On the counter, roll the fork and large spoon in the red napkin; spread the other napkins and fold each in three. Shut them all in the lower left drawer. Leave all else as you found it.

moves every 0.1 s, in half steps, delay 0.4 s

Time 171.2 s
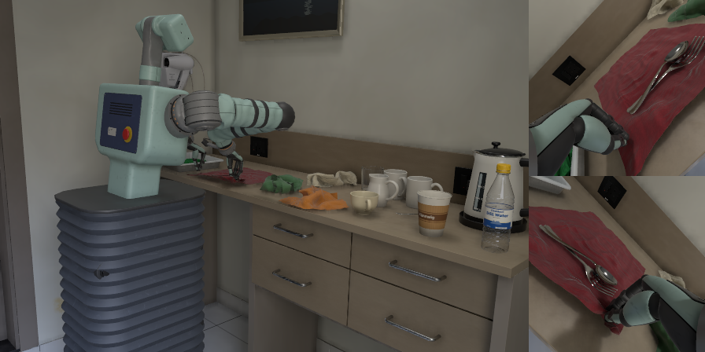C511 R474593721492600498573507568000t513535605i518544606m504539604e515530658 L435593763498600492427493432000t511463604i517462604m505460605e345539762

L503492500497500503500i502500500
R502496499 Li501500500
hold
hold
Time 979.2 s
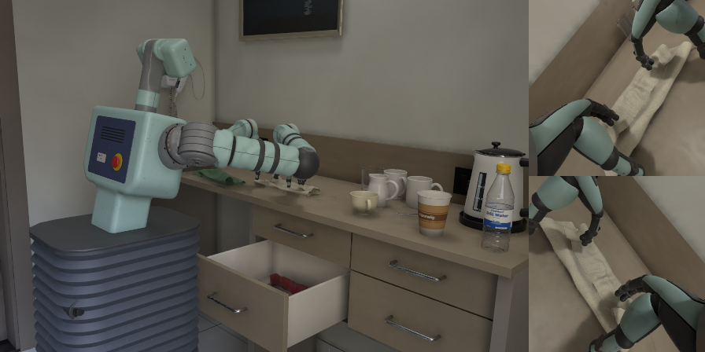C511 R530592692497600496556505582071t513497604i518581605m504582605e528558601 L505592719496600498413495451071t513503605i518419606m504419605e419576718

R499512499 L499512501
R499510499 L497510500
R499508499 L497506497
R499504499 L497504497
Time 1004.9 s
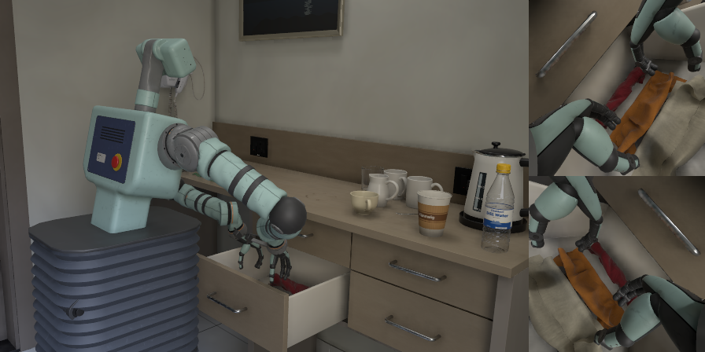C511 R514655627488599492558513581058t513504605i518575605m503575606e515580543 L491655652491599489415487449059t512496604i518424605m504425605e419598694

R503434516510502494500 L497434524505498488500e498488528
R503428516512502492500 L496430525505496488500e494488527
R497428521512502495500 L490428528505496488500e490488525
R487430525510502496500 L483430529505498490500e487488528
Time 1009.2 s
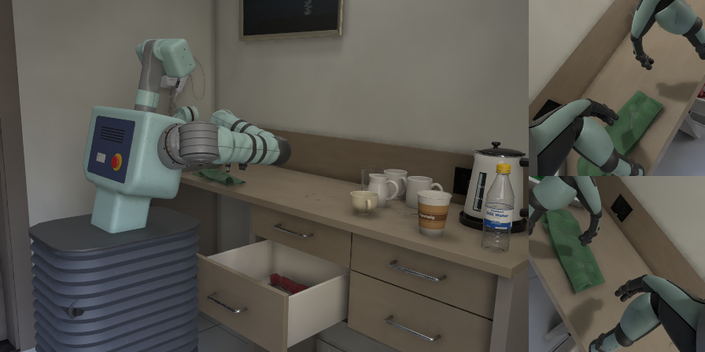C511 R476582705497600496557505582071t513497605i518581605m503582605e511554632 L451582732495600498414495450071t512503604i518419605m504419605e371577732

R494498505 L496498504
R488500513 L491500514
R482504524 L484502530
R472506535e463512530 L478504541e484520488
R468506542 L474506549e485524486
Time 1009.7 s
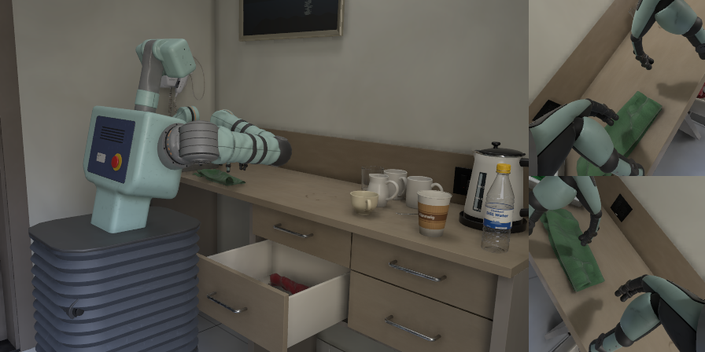C511 R476582705497600496557505582071t513497605i518581605m503582605e510554632 L451582732495600498414495450071t512503604i518419605m504419605e371577732

R468506545 L473506551
R466506546 L473506551
R468508545 L474506549
R472512538 L476512543e495518488
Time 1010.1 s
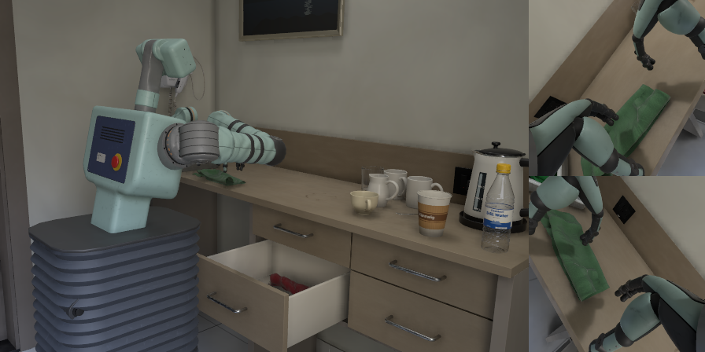C511 R471584712497600495557505582071t513497605i518581605m503582605e503555638 L447584740495600497414495450071t512503604i518419605m504419605e367580730

R478514530 L482516534
R486520523 L487520525
R491524516 L491522516
R492522512 L492522512
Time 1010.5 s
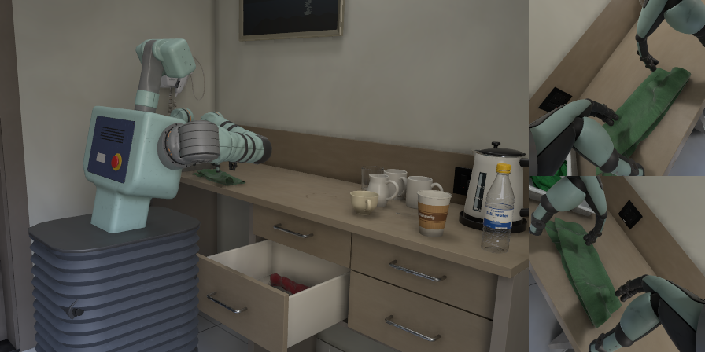C511 R464586723497600495557506582071t513497605i518581605m503582605e492555645 L441586752495600497414495450071t512503604i518419605m504419605e364583728

R494520508 L494520508
R496518501 L497518503
R500514497 L499514499
R500512497 L502512496
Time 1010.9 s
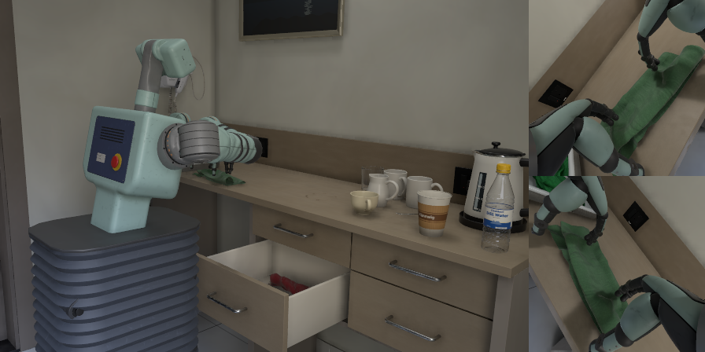C511 R461592729497600495557505582071t513497605i518581605m503582605e487556647 L438592757495600497414495450071t512503604i518419605m504419605e362587725

R500512497 L502510496e509516489
R500508497 L500508497
R500504497 L500504497
hold
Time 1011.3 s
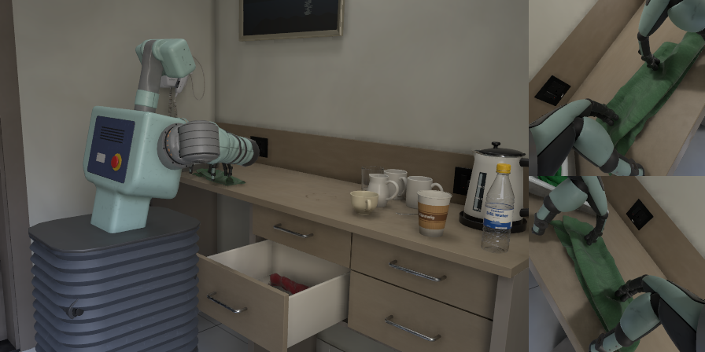C511 R460596730497600496557505582071t513497605i518581605m503582605e486558647 L438596758495600498414495450071t512503604i518419605m504419605e362589724

R499498496m500500501
hold
Rm500499501
hold
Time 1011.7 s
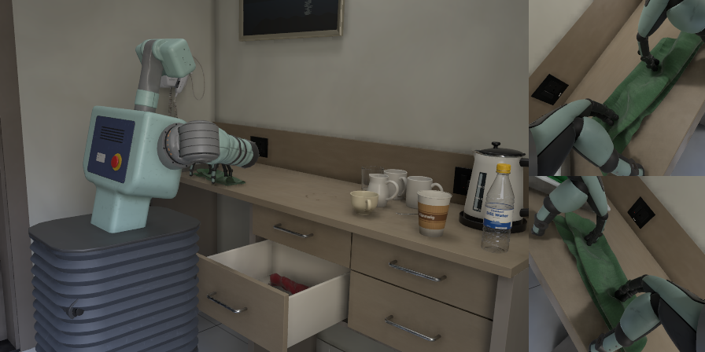C511 R460598730498600496557505582071t513497605i518581605m503581605e486559647 L438598758495600498414495450071t512503604i518419605m504419605e363591722

R502498496
R503498492m501498501 L502498493
R508498488 L506498489
R512498484 L509496484
R514500480 L514496480
R517500474 L516498475
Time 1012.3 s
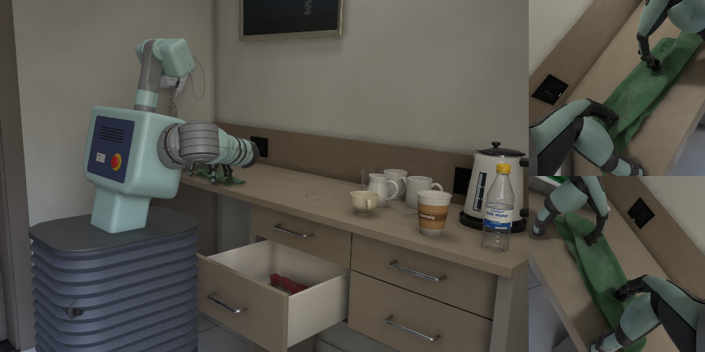C511 R460598730498600496557504582071t513497605i518581605m503582605e486559647 L438598758496600498414495450071t512503604i518419605m504419605e363591722

R520500471m499499500 L519498470
R523500469 L522496467
R523500466m499500500 L522496467
R525498465m499500500 L522498467e520508496
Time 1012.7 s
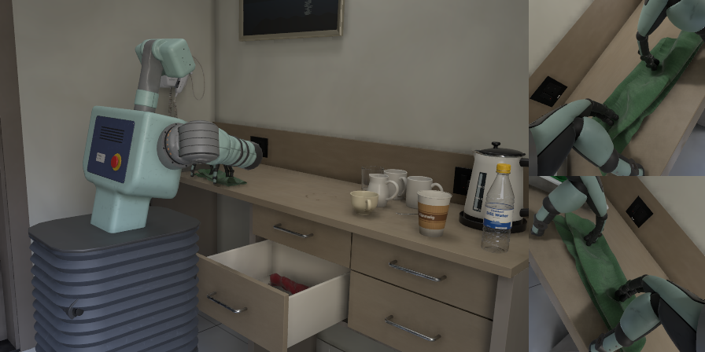C511 R463598726498600497557504582071t513497605i518581605m504581606e491561644 L440598755495600498414495450071t512503604i518419605m503419605e364591722

R526498466 L523498466
R526500466m499500500 L523498466m500501501
R525498467 L522496467
R523498466 L522496467
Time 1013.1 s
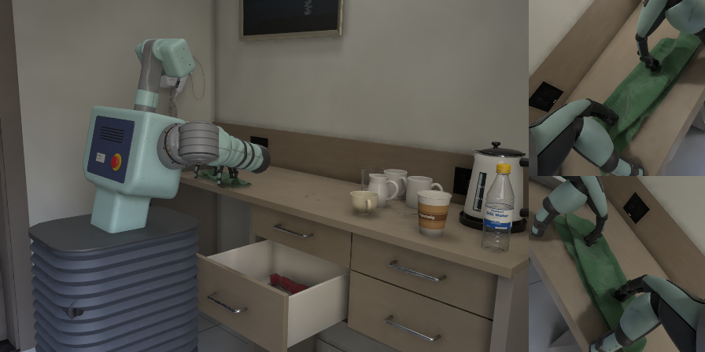C511 R467598721498600497557504582071t513497605i518581605m504580605e496562641 L444598749495600498414495450071t512503604i518419605m503419605e366591723

R523498466 L522498467
R523498469 L522498464
R523498469m500501500 L522498464e526508496
R525498467 L522498467
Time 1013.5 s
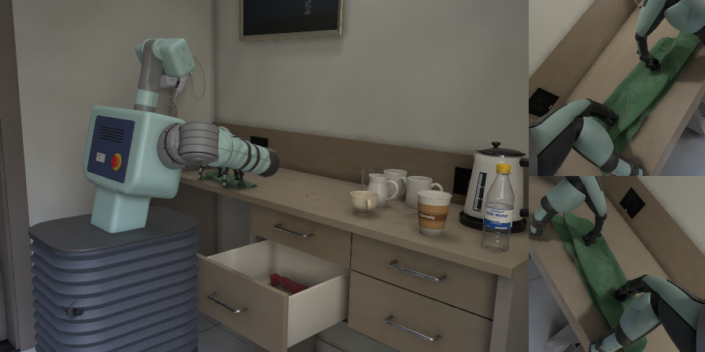C511 R472598714498600497557504582071t513497605i518581605m503581605e503564635 L449598742495600498414495450071t512503604i518419605m503419606e370592722

R525498467 L523498466m500499499
R523498466 L523498466
R522498467 L522498467
R523498469 L522498467m501499500
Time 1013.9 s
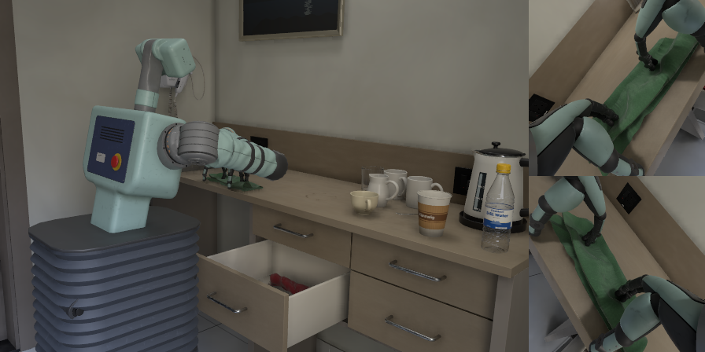C511 R478598706498600496557504582071t513497605i518581605m503581605e510566628 L455598734495600498414495450071t512503604i518419605m503420606e376593722

R525498467m500499500 L522496467
R525498467 L522496464e529506490
R522498467 L522498464e530508489
R522498467 L522496467m500501500
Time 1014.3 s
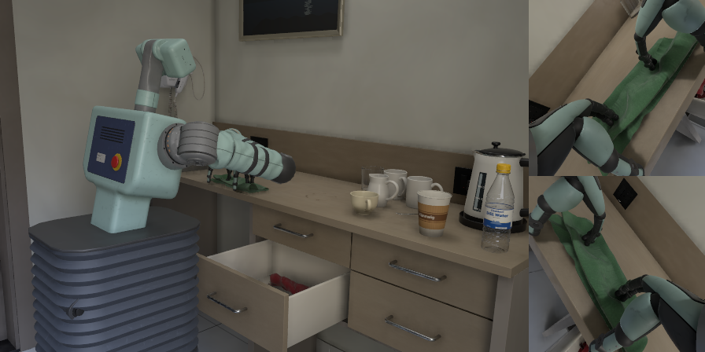C511 R483598700498600496557504582071t513497605i518581605m503582605e515566621 L460598727495600498414495450071t512503604i518419605m503419605e381593722

R523498469 L522496467
R523498469m500500501 L522498467
R523498469 L522498467
R523498469 L520496466
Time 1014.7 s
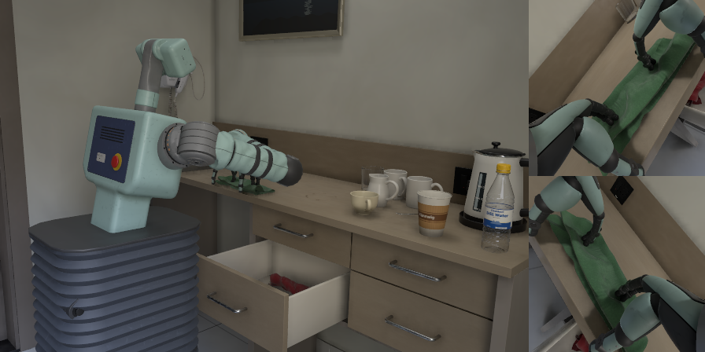C511 R488598694498600496557504582071t513497605i518581605m503581605e519566616 L464598721495600498414495450071t512503604i518419605m504418605e385594721

R522500467 L522496467m500500501
R522500467m500499500 L522498467
R523500469 L522498467e529506485
R523500469 L520498466
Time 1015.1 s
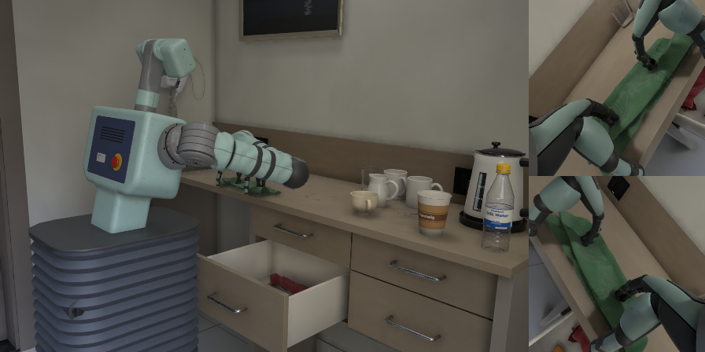C511 R494598686497600496557504582071t513497605i518581605m503582605e524566606 L470598713495600498414495450071t512503604i518419605m504419605e393593719

R523498469 L520498466
R523498469 L520498469
R520500471 L519498473
R517500477 L516498475
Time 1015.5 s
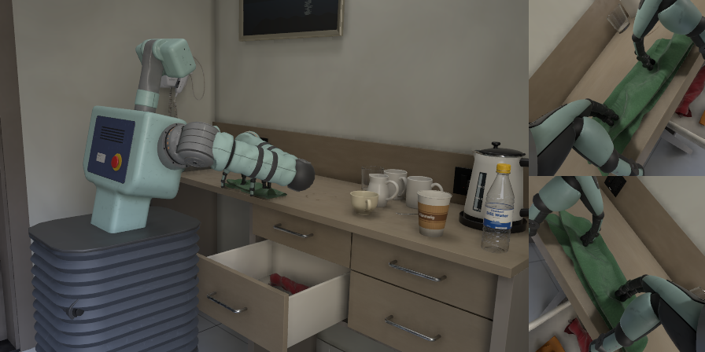C511 R498598680498600497557504582071t513497605i518581605m504581605e526566600 L474598707495600498414495450071t512503604i518419605m503419605e398594717

R512498481 L513498478m500500499
R511498485 L509498484
R506500489 L506498489
R502500493 L502496493
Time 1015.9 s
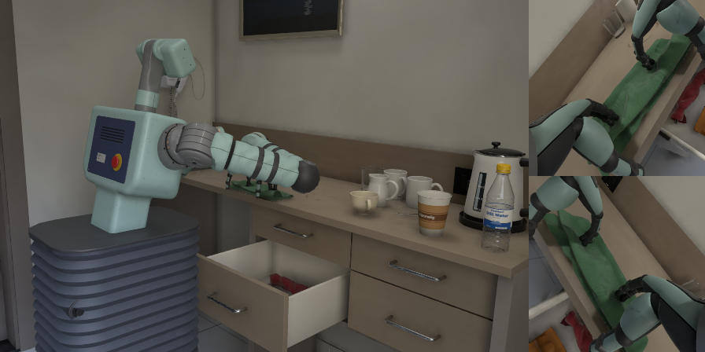C511 R504598673498600496557504582071t513497605i518581605m504581605e529566591 L480598700495600498414495450071t512503604i518419605m503419606e405593714

R500498497
Rm499499500
Lm500500501
hold
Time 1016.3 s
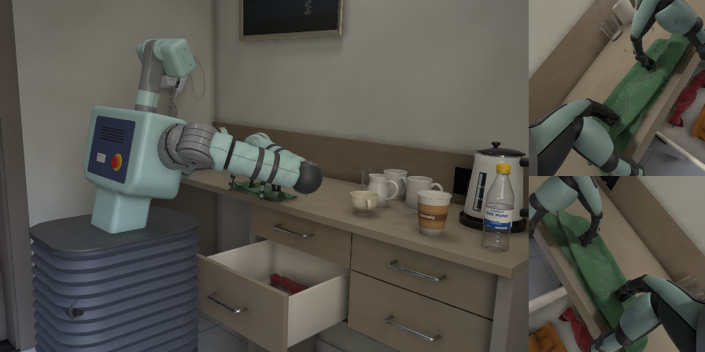C511 R506598670498600496557504582071t513497605i518581605m504581605e529565587 L482598697495600498414495450071t512503604i518419605m503419605e407593713

hold
hold
L497498500
Rm500500501 L496498501
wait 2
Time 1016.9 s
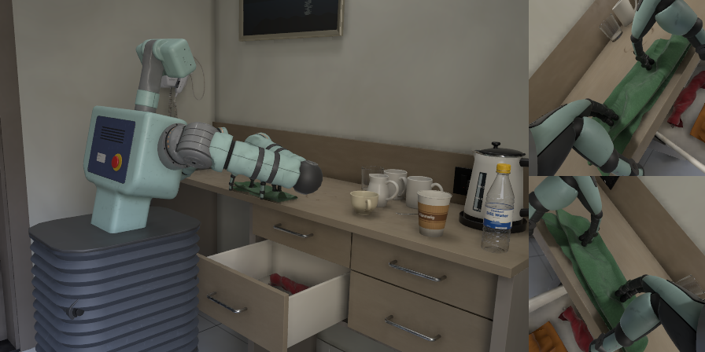C511 R507598670498600496557505582071t513497605i518581605m503580605e529565587 L482598697495600498414495450071t512503604i518419605m503419605e407593713

hold
R496500496500500500500m500501500 L496498496500500497500
R493500493503500497500 L492500491502500496500
R488502489506500495500 L487502488505500493500
R485504486510500494500 L481502485506500489500
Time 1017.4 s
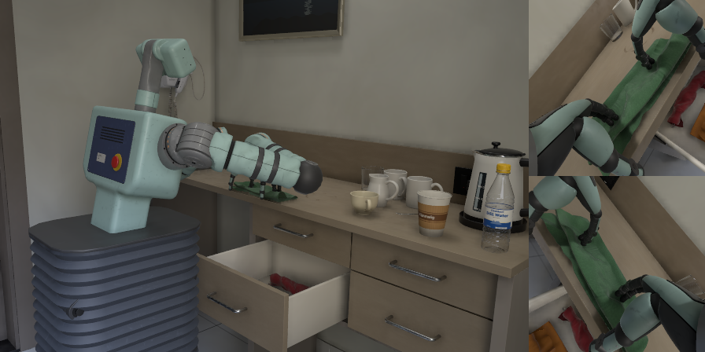C511 R507598670498600496557504582071t513497605i518581605m503581606e529565587 L482598697495600498414495450071t512503604i518419605m503419605e407593713

R482504486510500494500m501498500 L480502483506500489500
R482504486510502494500 L483502483506498489500
R484504488512502492500 L484504485508498488500
R487504488513502491500 L484504485508498485500
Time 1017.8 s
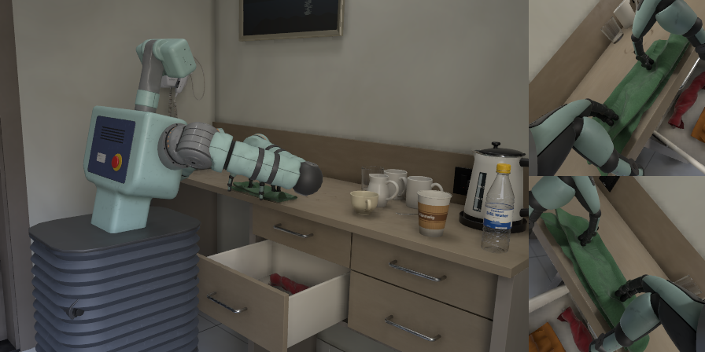C511 R505599669501600500557500582072t513497605i518581605m503582605e529567585 L480599695500600500414500450071t512503604i518419605m503418605e404596712

R485506489515502490500m500498500 L484504485508498485500
R485504489515502490500m500498500 L485504486508498485500
R486504491516504488500 L487502488511498482500
R491502492519504486500 L489500491511496479500
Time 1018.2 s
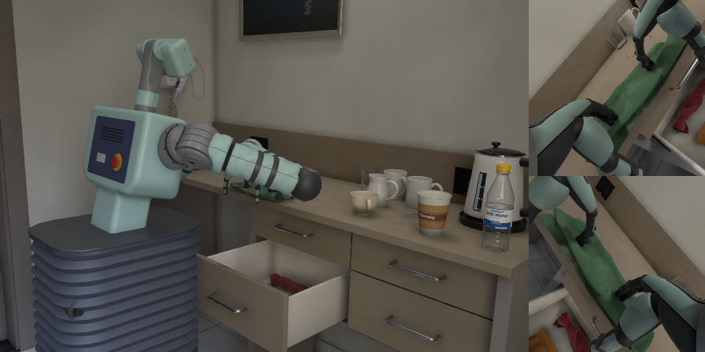C511 R502600666507599509558489581071t513497605i518581605m504582605e528571582 L477600692510599506415512449071t512503604i518419605m503419605e398599711

R493500495522502483500e491520484 L495500494514496477500
R495498497525502483500m500501500e491518484 L497498497516496475500
R496496498524502484500 L499498499514498474500
R496496498522502483500 L501498501514500474500
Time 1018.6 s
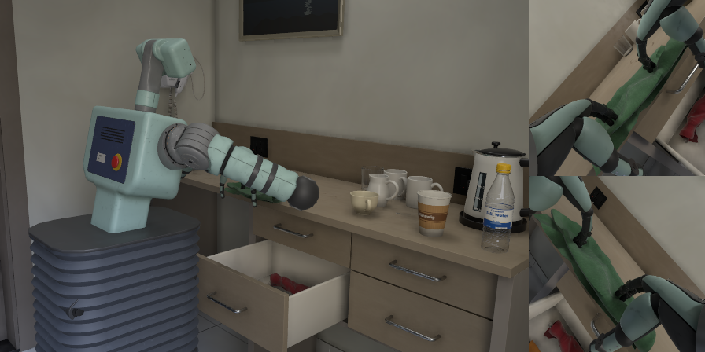C511 R500601665516596521558473577071t513497605i518581605m504580605e525577579 L474601690523596514418527449071t512503604i518419605m503419605e392601711

R497496500524502482500 L501496501516500475500
R497498500524502482500 L501498501514498477500
R497502500522502483500e492510491 L503502500514498477500e490490509
R499506501521502484500 L501506499515498478500
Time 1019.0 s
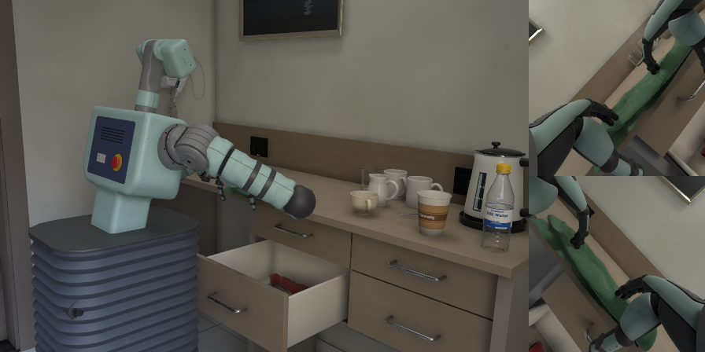C511 R500601665526590536555456571071t513497605i518581605m504581605e524580576 L475601690538589524425545451071t512503604i518419605m503419605e389601714

R500506503521502484500 L501506501515496478500
R500508503519504483500 L501506501514496480500
R500508503519504483500 L503506500514498480500
R501504504519502486500 L503506500514498480500
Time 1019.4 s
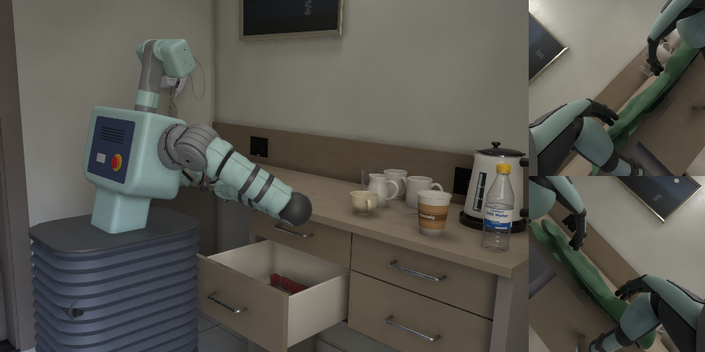C511 R500601665538578550549437561071t513497605i518581605m504581605e521584573 L476601690553578534436563456071t512503604i518419605m503419605e385599716

R501502501510502491500e498502504 L500504500508498488500
R499500499
R499498499500500500500
hold
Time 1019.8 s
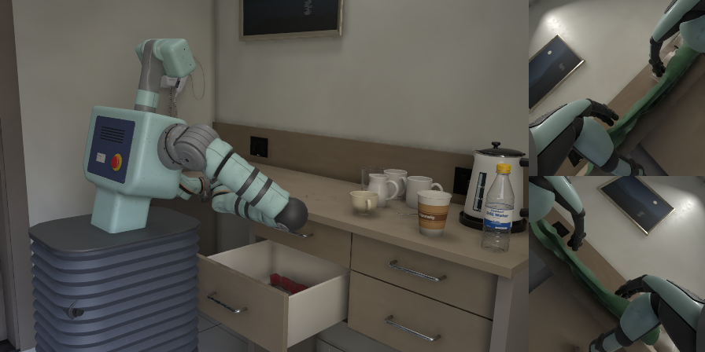C511 R500603666549564560541423549071t513497605i518581605m504581605e519588572 L477602691564564543448577463071t512503604i518419605m503419605e383599716

R499496499t500502500i500497500m500497500 Lt500496500i500504500m500502500
Rt500504500i500494500m500495500 L500496500t500494500i500506500m500505500
R500494500 L503494503t500494500i500506500
R501492501t500503500i500495500m500495500 L504492504t500494500i500506500m500505500e508492509
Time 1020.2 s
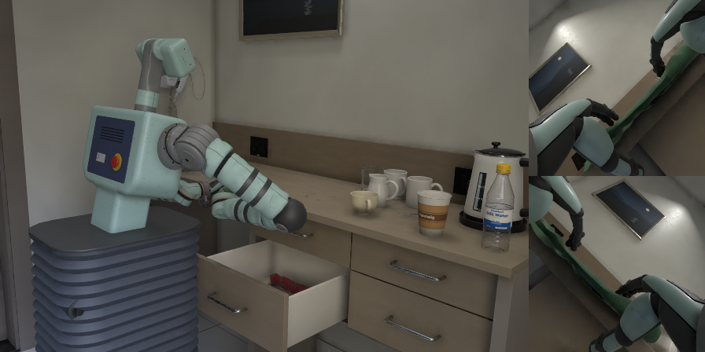C511 R501603667552559562538419545071t513497605i518581605m504581605e518588573 L477603691567559546453581465071t512503604i518419605m503419605e383600715

R503492503t500503500i500494500m500495500 L504492504t500494500i500506500m500505500
R504492504499500501500t500503500m500495500 L504492504499500501500t500494500i500506500m500505500
R504492504t500503500i500495500m499495500 L505492503t500495500i500506500m500505500
R503492503t500503500i500495500m499495500 L505492503t500495500i500505500m500505500
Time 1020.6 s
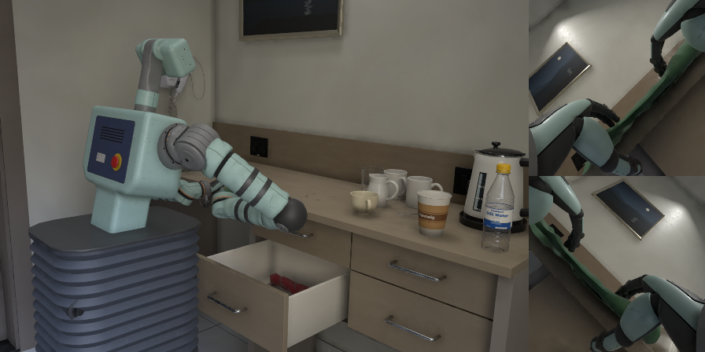C511 R501602667551559562538419545062t513501605i518575605m504576605e518588573 L478602692566559546453581465059t513497604i518425605m503424605e384599716

R503492503t500503500i500495500m500495500 L504492504t500495500i500505500m500505500
R499494501497500503500t500503500i500495500m500495500 L503494503498500504500t500496500i500505500m500505500
R497496500494500505500t500503500i500495500m500495500 L500496500495500507500t500496500i500505500m500505500
R499496499494500505500t500503500i500495500m500495500 L497498497494500505500t500496500i500505500m500506500
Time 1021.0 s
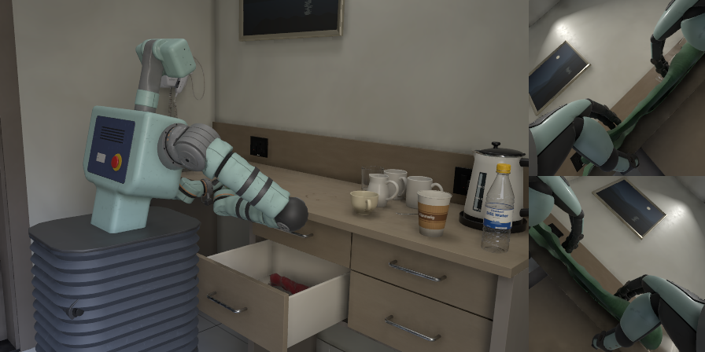C511 R502601668551560562539420545053t513504605i518569605m503570605e519587573 L479601693566560546452580465046t513490604i517433605m503430606e385598716

R497496497496500504500t500504500i500495500m500495500 L497498497497500505500t500496500i500505500m500506500
R496498498496500504500t500504500i500495500m500495500 L499496499497500505500t500496500i500504500m500506500
R497498500494500505500t500504500i500495500m500495500 L499496499497500505500t500496500i500504500m500506500
R499498499494500505500t500505500i500495500m500495500 L499500499495500507500t500496500i500504500m500506500
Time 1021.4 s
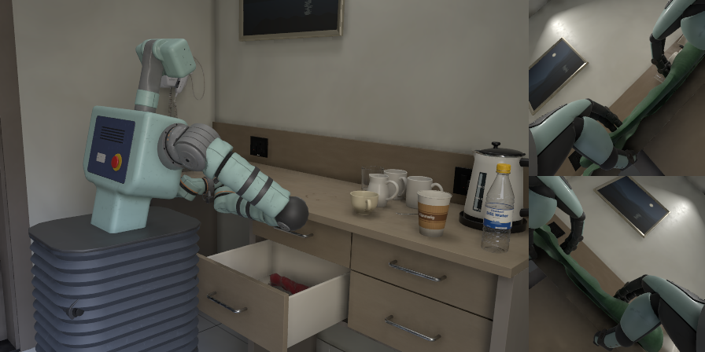C511 R502601668549563560541423548043t513508605i518563605m503564605e519587573 L480601693564563544449577462036t513486604i517438605m503436606e385598716

R497500497496500504500t500505500i500495500m500495500 L496500498494500505500t500496500i500504500m500506500
R495502497496500504500t500505500i500495500m500495500 L496500498496500504500t500496500i500504500m500506500
R495500497496500504500t500506500i500495500m500495500 L497500497498500504500t500496500i500504500m500506499
R496498498t500506500i500495500m500495500e504494504 L497498497t500496500i500504500m500507499
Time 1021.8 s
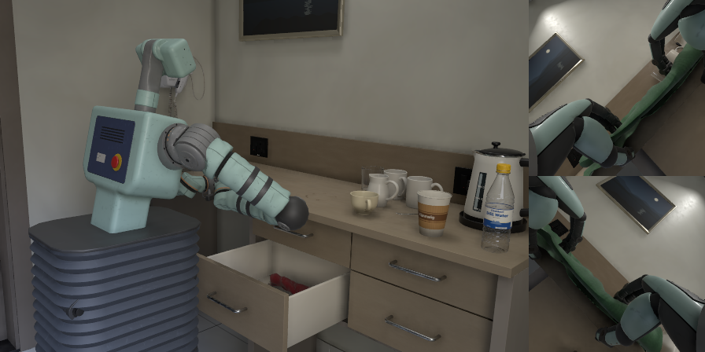C511 R502601668547567557544426551034t513511605i518558605m503559605e519587574 L480601693561567542446574461027t513482604i517443605m503442606e386599716

R496496498t500506500i500494500m500494500 L496498496t500496500i500505500m500502499
R496496498500500497500t500506499i500493499m500493499 L496498496t500496500i500505500
R495496497t500506499i500492499m500493499 L495496494501500499500t500495500i500506500m500501499e501496504
R496498496503500497500t500506500i500492499m500493499 L495496494502500496500t500495500i500507499e501496504
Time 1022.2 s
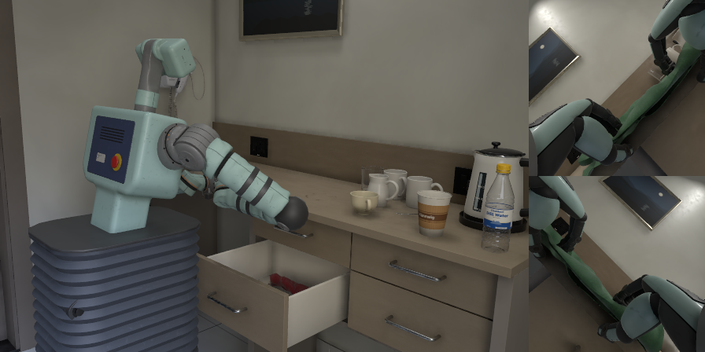C511 R501602667545570555546429553025t513517605i518554606m503555606e519587573 L479602692559570541444572459018t513478604i517447605m503446606e386599715

R496498496504500496500m500493499 L495496494503500495500t500495500i500508499
R495498497504500496500t500504500i500496499m500493499 L495494494503500495500t500495500i500505499
R496496498504500496500t500505500i500498499m500493499 L495494494503500495500t500495500i500503499
R496498498504500496500t500505500 L495496497504500496500t500495500
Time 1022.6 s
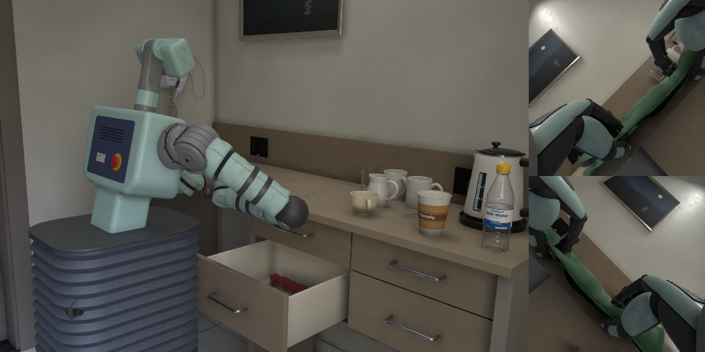C511 R501601667546569556545427552011t513525604i518548606m503549606e519587574 L478601691560569541445573459010t513472605i518450606m503448605e386599716

R495498497504500496500t500505500m501498499 L495496497504500496500t500495500
R495500494503500497500t500506500 L496498496503500495500t500494500
R496500496503500497500t500507500 L496498496t500494500
Rt500507500 L497498497501500499500t500494499i500503499m500501500
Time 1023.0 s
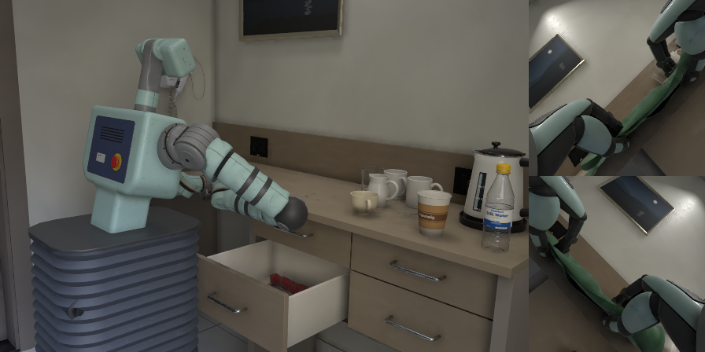C511 R500600667548565559542424549004t513529605i518545605m503545607e519588573 L478600691562565543447576462005t513468605i518453606m503448605e385599715

Rt500508499 Lt500493497i500507498m500503499
Rt500507498i499496499m500496498 Lt501487496i499511497m500506499
Rt500512496i499491497m500492497 Lt501485494i499514496m500506498
R499498499t501516494i499488496m500491496 L497498500
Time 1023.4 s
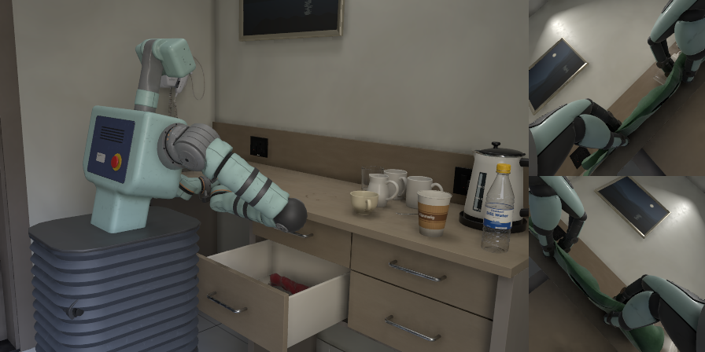C511 R499600666550563560541422548001t513533606i518547606m504546607e518588573 L477600690564563544449578463001t513464606i518452606m503448605e385600715

Rt501517494i499488496 Lt501484494i498514495m500505498
Li498514495
hold
hold
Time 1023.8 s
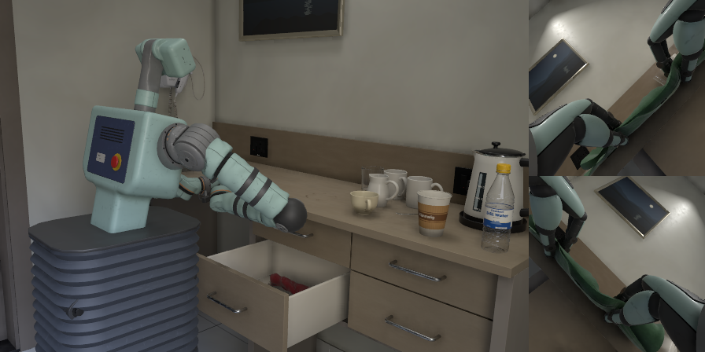C511 R499600666550563560541422548000t513534606i518547606m503546606e518588573 L477600690564563544449578463000t513463605i519452607m503451605e385600715

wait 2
Re493512493
R499500501e468538473
Re444560458
Re430566455
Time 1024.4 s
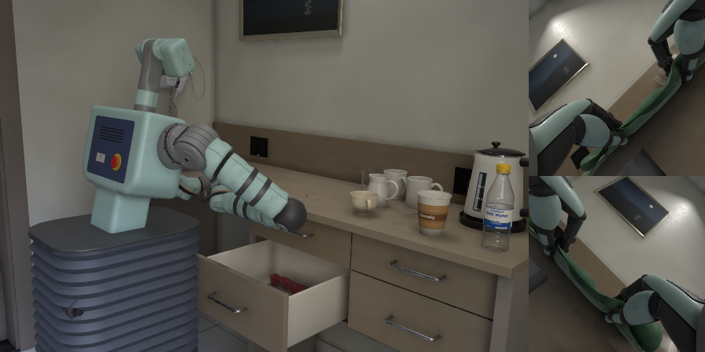C511 R499600666550563560541422548000t513534606i518547606m503545606e518588573 L477600690564563544449578463000t513463605i519453607m503452605e384600715

Re422566460 Lm501504499
Re413562465
Re403558472
R500498497500500500500e413546481 L499498499
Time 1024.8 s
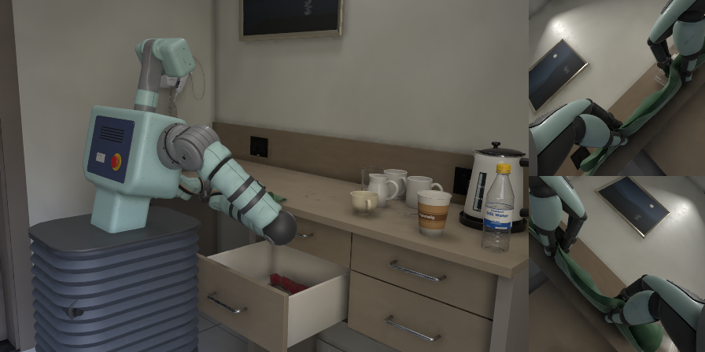C511 R499600666549563560541422548000t513534606i518547606m503545606e508599566 L477600690564563544449578463000t513463605i519453607m503452605e384600715

R500494497499500501500e454524493 L499494499497502503500
R499488499497500505500e486508505 L497488497494502505500
R497484497494498508500 L496484496494500508500
R496482496492498509500 L493482495492500509500
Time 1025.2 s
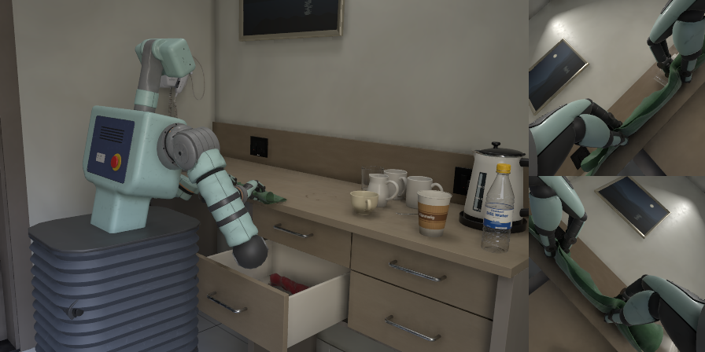C511 R499600666549564560541423548000t513534606i518547606m503545606e488611559 L477600690564563544449578463000t513463605i519453607m504452605e384600715

R493482493491500511500 L492482494491502511500t502484494
R492482491490500509500 L491482492489502512500
R491482492488498511500 L489484491489500512500
R483484496489496512500e454522527 L491484490489500512500e510506491
